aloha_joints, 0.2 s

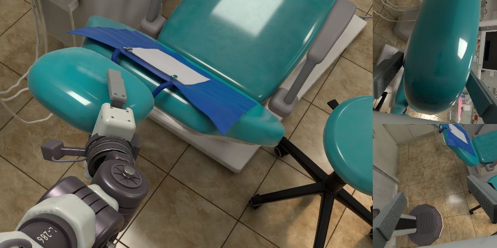R joints 102 42 -65 110 -65 34 -91, 452 -22 1344, -6 77 -64, 100 5 -4, 104. L joints 22 112 -77 112 15 -40 -172, 367 713 1103, 62 61 -49, 60 3 80, 101. Torso joints 849. Camera 109 441 1772, 41 19 -89, 55 -83 8
[0.380, 1.953, -1.340, 1.963, 0.255, -0.699, -3.005, 0.97, 1.775, 0.734, -1.129, 1.917, -1.128, 0.601, -1.582, 1.00, 0.849]

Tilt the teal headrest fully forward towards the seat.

[0.259, 1.987, -1.377, 1.906, 0.453, -0.589, -3.010, 0.97, 1.775, 0.737, -1.126, 1.924, -1.126, 0.599, -1.577, 1.00, 0.850]
